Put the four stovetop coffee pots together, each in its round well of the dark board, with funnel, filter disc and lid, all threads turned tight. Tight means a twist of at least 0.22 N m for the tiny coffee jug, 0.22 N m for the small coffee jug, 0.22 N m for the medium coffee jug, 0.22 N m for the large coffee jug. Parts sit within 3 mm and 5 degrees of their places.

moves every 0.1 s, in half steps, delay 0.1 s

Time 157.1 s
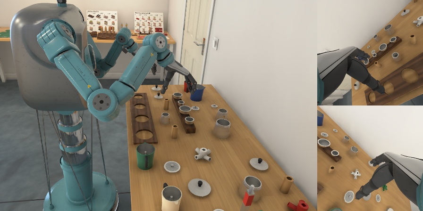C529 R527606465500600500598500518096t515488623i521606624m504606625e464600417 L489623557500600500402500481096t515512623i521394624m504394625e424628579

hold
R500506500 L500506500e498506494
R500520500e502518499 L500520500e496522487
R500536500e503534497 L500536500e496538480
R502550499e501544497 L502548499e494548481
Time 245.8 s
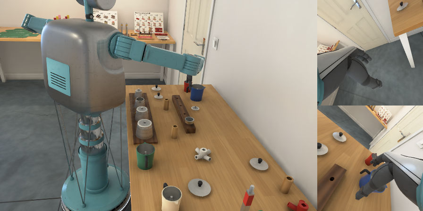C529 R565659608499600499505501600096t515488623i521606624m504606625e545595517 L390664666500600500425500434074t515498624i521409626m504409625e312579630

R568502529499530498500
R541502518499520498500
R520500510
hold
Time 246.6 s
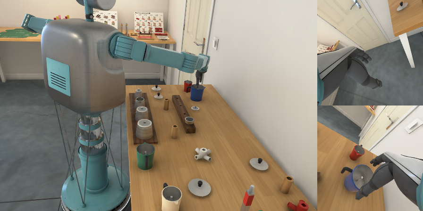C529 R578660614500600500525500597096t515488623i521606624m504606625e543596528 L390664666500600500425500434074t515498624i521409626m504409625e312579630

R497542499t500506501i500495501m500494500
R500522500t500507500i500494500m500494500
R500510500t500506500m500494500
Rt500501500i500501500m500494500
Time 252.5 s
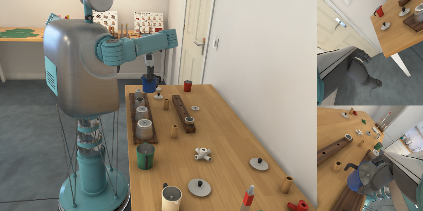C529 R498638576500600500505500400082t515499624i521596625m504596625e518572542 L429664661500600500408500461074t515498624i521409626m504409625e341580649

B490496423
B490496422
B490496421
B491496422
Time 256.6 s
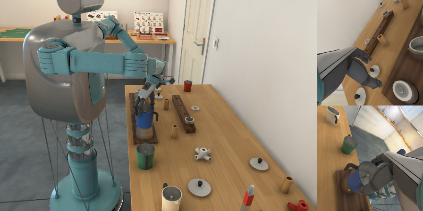C529 R494649498500600500433500425082t515499624i522595625m504595625e485579458 L500664608500600500405500532074t515498624i521409626m504409625e429580657

R498508501500552500500t502530499i499481501m500489500
R497510499502580499500i499480501e495516464
R497512499502602499500e491516444
R497514499500612500500e486516431
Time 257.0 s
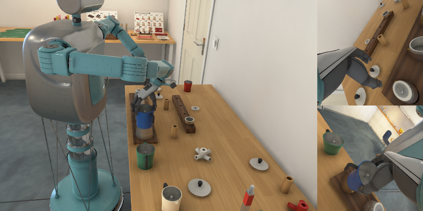C529 R494649498500600500403500474080t516500624i522595625m504595625e484581451 L500663608500600500405500532074t515498624i521409626m504409625e429579657

R498514501500614500500e480514418
R498514501502616499500e473510408
R497514499502616499500e466504406
R497514499500614500500e458498408
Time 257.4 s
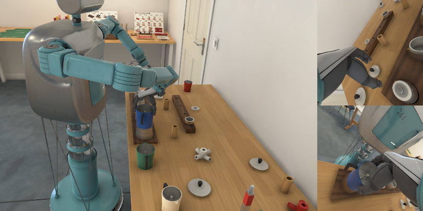C529 R494649498501600500411500546080t516499624i522594625m504594625e480582437 L500664608500600500405500532074t515498624i521409626m504409625e429580657

R498514501500614500500e454490416
R498514501500610500500e457480430
R498514501502602499500e462466447
R498514501502580499500e476460472
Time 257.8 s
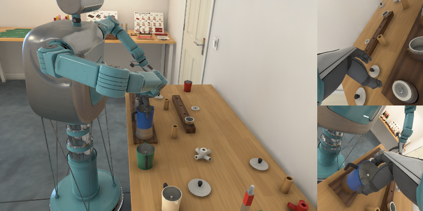C529 R494649498501600499474501596080t516499624i522594625m504594625e471578419 L499664608500600500405500532074t515498624i521409626m504409625e429580657

R498512501501552502500e492456494
R498512501501536502500e501456508
R498512501500532500500e505456517
R498512501500532500500e510446532
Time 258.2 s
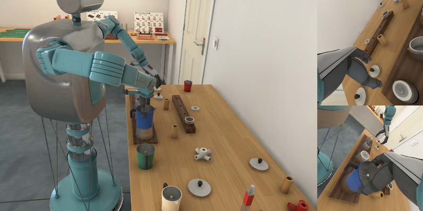C529 R494649498501600500512500599080t516499624i522594625m504594625e468568416 L500663608500600500405500532074t515498624i521409626m504409625e429579657

R500512500501532502500t501531499i499482500e511452534
R497512499501532502500
R494514500499542503500
R496514501499562503500
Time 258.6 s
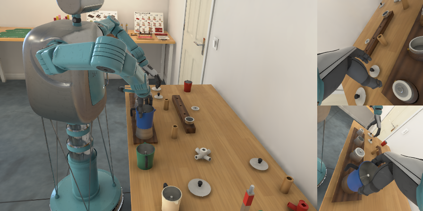C529 R493649499501600500535500594080t514499624i521593625m504594625e469559420 L500664608500600500405500532074t515498624i521409626m504409625e429580657

R499514498500578500500
R502512499500592500500e506586500
R502512499500604500500e528568535
R500512500502612499500e545560568
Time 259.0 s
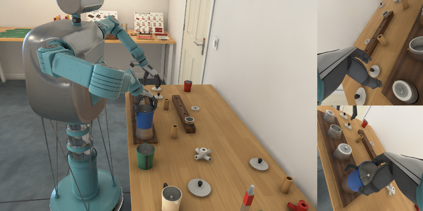C529 R493650499500600499588500548080t514500624i522594625m504594625e469580417 L499663608500600500405500532074t515498624i521409626m504409625e429579657

R500512500503616501500e551558587
R502512499501616502500e546560599
R500512500498614501500e544534606
R498512501498580501500e530504583
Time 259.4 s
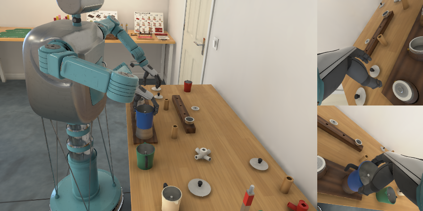C529 R494650499500600500597500476080t514500624i522594625m504594625e477588430 L499663608500600500405500532074t515498624i521409626m504409625e429580657

R498512501498534501500t501530499e513498536
R497510499500508500500e503502510
hold
R497512499t502527500i499483501m501490500
